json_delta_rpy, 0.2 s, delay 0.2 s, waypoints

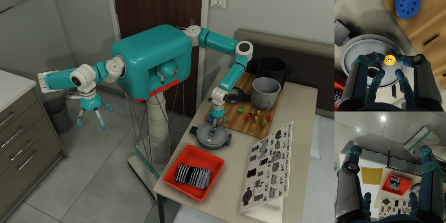R 320 -494 450, 0 0 -100, 0 100 0, 126, tips 0 -73 123, 72 0 123, 0 72 123, -72 0 123. L 417 146 84, 0 0 -100, -53 85 0, 34, tips 0 23 123, 23 0 123, 0 -24 123, -23 0 123. Base. Camera 1149 -697 1239, -59 40 -70, 59 81 -3

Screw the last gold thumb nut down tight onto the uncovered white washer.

{"right": {"position": {"x": -0.5, "y": -0.1, "z": 0.2}, "index": {"index_x": -0.1, "index_y": 0.0, "index_z": 0.0}, "ring": {"ring_x": 0.1, "ring_y": 0.0, "ring_z": 0.0}}, "left": {"position": {"x": 1.4, "y": 11.6, "z": 8.9}, "rotation": {"roll": -0.4, "pitch": -0.9, "yaw": 18.7}, "grip": 0.35, "thumb": {"thumb_x": 0.0, "thumb_y": 5.3, "thumb_z": 0.5}, "index": {"index_x": 5.1, "index_y": 0.0, "index_z": 0.0}, "middle": {"middle_x": 0.0, "middle_y": -5.0, "middle_z": 0.0}, "ring": {"ring_x": -6.0, "ring_y": 0.0, "ring_z": 0.0}}, "base": {"forward": 0.0, "left": 0.1, "turn_left": 0.0}}
